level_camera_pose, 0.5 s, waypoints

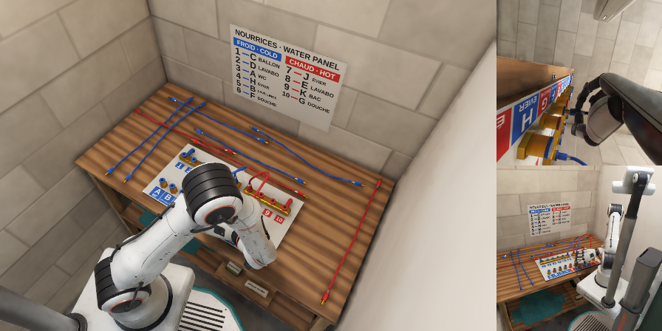R -128 1036 584, -10 42 90, -99 -17 -4, 0, tips 24 52 154, 31 81 158, 10 64 89, -14 62 79, -31 60 72. Base. Camera 1124, 0 80 59, 100 0 0
R468759396490542590401483496000t500500500i500500500m500500500r500500500l500500500 B500500500

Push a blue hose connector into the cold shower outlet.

R468759396490542590401484497000t505522488i499478486l501500500
